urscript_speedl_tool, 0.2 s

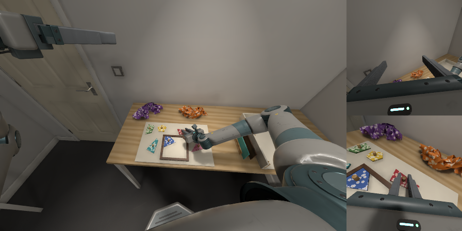R 89 732 532, -37 59 72, 89 0 45, 23. L -217 79 372, 48 24 84, 87 -2 -49, 128. Camera 1637, 0 73 69, 100 0 0

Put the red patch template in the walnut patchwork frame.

speedl(in_tool([0.000, 0.000, 0.000, 0.00, 0.00, 0.00]), a=5) # right
rq_move(238) # right
speedl(in_tool([0.000, 0.000, -0.002, 0.00, 0.00, 0.00]), a=5) # left
rq_move(0) # left
